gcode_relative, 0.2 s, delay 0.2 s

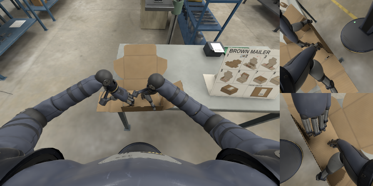R 409 -52 841, -37 -21 -90, 79 44 -43, 96, tips 15 -18 120, 21 112 121, 4 113 122, -12 113 119, -28 110 99. L 400 131 854, 1 38 -93, 3 93 38, 96, tips 16 37 107, 21 -130 106, 4 -130 108, -13 -131 104, -31 -125 83. Base. Head 0 59. Camera 116 0 1440, 52 0 -85, 0 -100 0

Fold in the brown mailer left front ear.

T2 G91 G1 X8.1 Y4.6 Z-0.1
